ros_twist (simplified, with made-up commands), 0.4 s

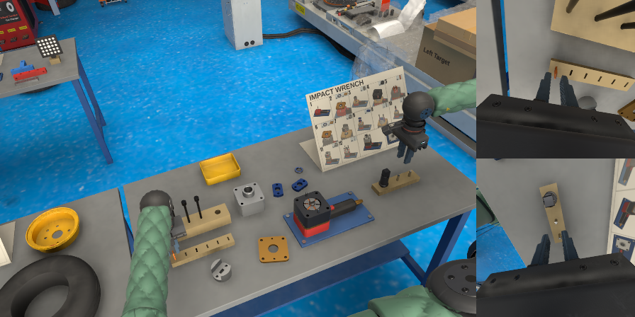R 564 -230 134, 0 0 -100, 98 -19 0, 24. L 730 573 66, 0 0 -100, -19 -98 0, 18. Camera 3 675 1035, 66 -33 -67, -52 -85 -9

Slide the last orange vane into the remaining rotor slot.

right_twist: {linear: {x: 0.000, y: 0.000, z: 0.000}, angular: {x: 0.00, y: 0.00, z: 0.00}}
right_gripper: {position: 0.024}
left_twist: {linear: {x: 0.000, y: 0.002, z: -0.016}, angular: {x: 0.00, y: 0.00, z: 0.00}}
left_gripper: {position: 0.018}
